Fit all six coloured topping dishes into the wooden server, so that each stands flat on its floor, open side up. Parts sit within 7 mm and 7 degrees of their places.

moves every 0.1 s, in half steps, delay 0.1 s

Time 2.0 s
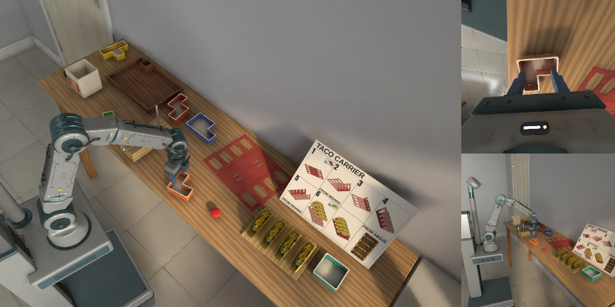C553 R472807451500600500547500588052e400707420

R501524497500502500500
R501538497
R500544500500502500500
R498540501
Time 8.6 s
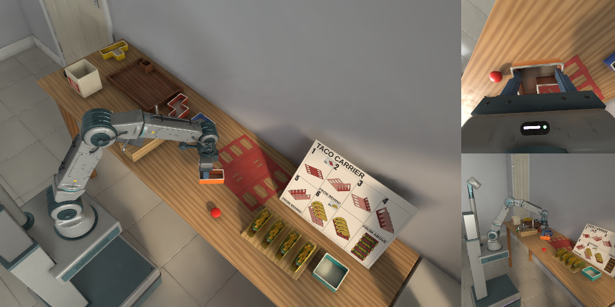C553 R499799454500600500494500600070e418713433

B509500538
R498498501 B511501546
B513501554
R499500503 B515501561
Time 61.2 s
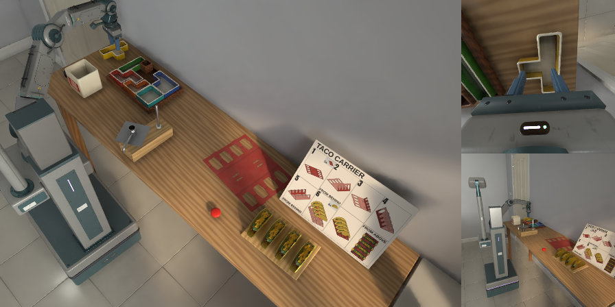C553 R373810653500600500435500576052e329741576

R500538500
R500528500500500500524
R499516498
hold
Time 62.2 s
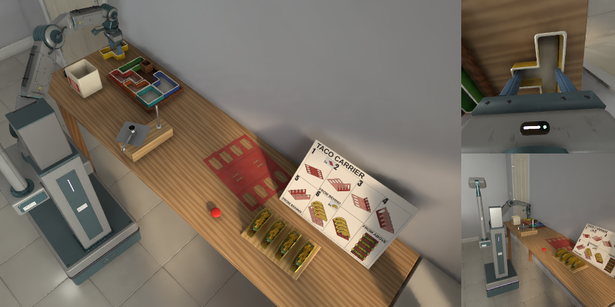C553 R373817653500600500435500576070e329743578

R529420472501474502500
R555424453502450499500
R573442437502430499500
R585462425500420500500
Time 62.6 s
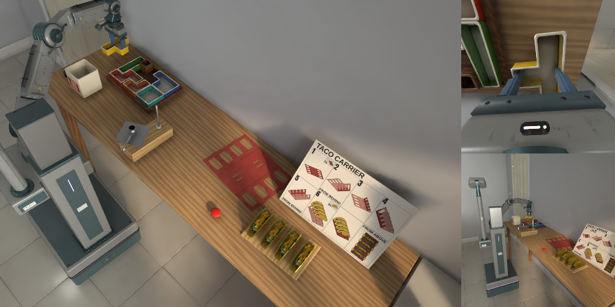C553 R381803645500600500417500556070e333737573

R587478421500418500500
R587490421502416499500
R589494420502416499500
R589498420500416500500
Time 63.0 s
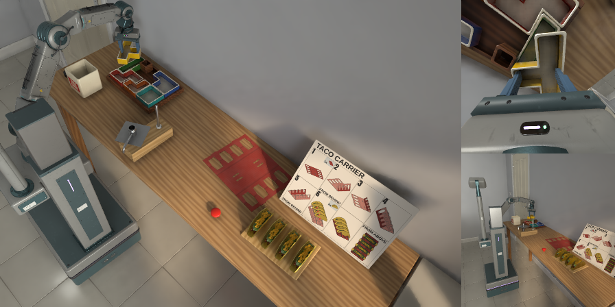C553 R400799629500600500400500498070e342729562

R586502424500418500500
R576504433500422500500
R562506444502430499500
R540508463502448499500
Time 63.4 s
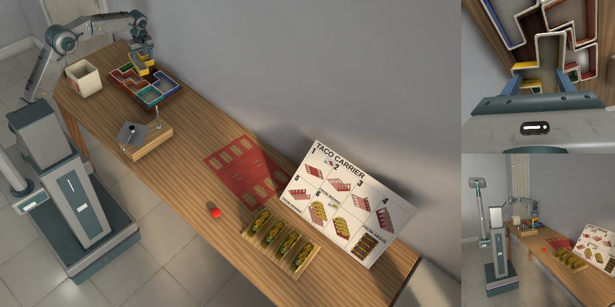C553 R417800613500600500418500443070e353727554

R524508478500468500500
R509506492500484500500
hold
hold
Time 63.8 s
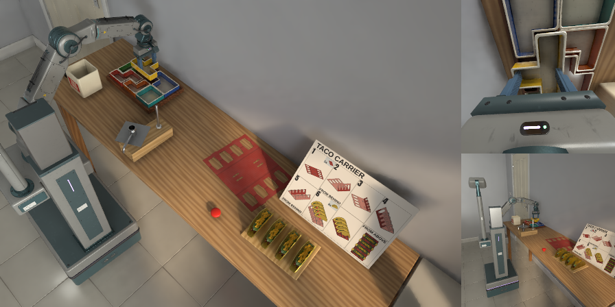C553 R422802609500600500432500427070e357727551

hold
R500498500
R500500500
R501504502499502498500
R501512502
R499524503
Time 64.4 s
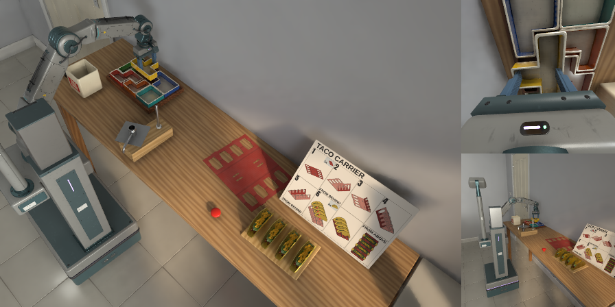C553 R422802609500600500432500427070e357727551

R500532500
R500532500
R499530498
R497528499
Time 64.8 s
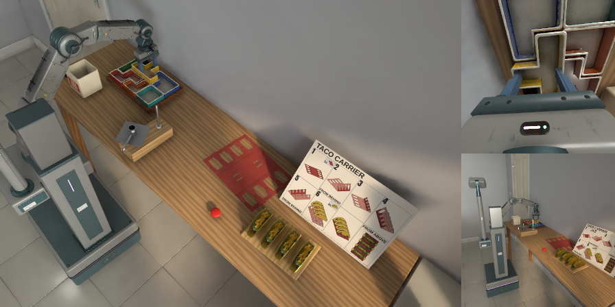C553 R422808609501600500431500427070e358729552

R498524501
R498516501
R499508498500500500490
R499502498
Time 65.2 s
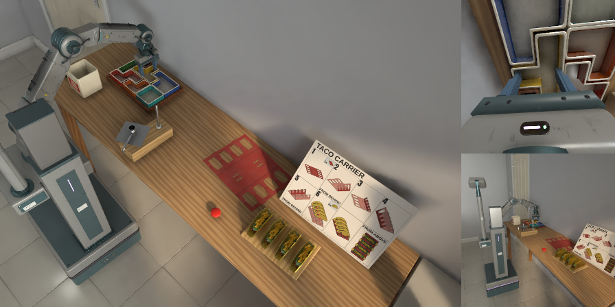C553 R422814609501600500431500427070e358730553

R500502500
hold
hold
hold
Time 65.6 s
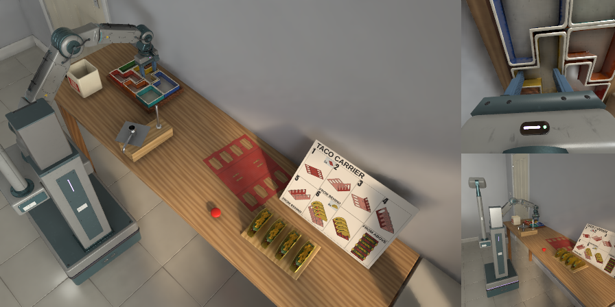C553 R422814609501600500431501427060e358730553

R500500500500500500503
hold
R499500498500500500495
hold
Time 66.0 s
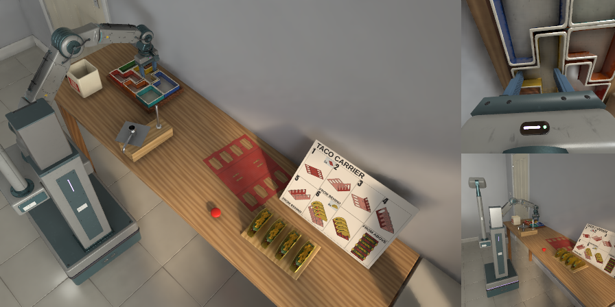C553 R422814609501600500431501427062e358730553

R500498500
R500490500
R500476500
R500446500
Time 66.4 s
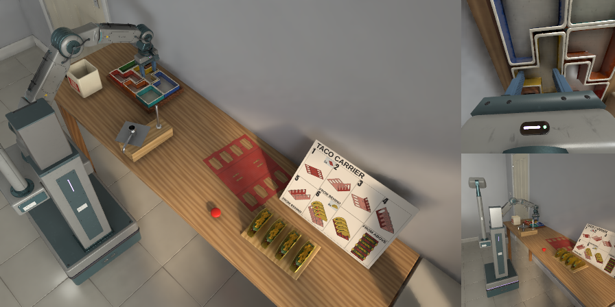C553 R422813609501600500431500427059e358730553

R500410500499500503500
R500388500501500502540
R500392500500500500540
R499412498500500500540
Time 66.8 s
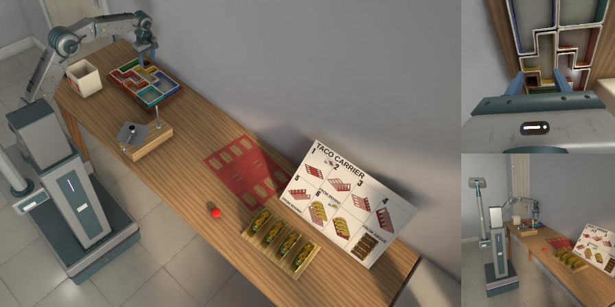C553 R422794609500600501431500427075e357727550

R500440500
R502466499
hold
R500498500
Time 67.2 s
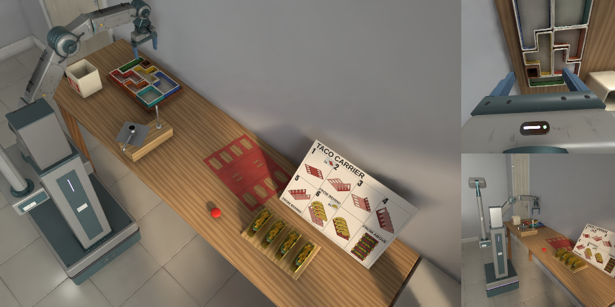C553 R422782609500600500431500427100e357726549

hold
hold
hold
hold
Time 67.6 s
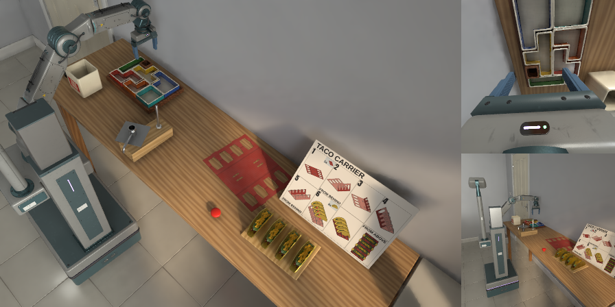C553 R422782609500600500431500427100e357726549

hold
hold
hold
hold
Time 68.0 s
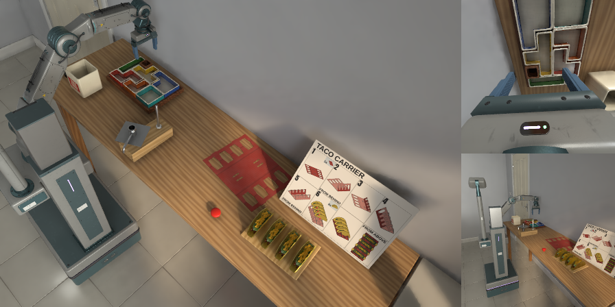C553 R422782609500600500431500427100e357726549

done
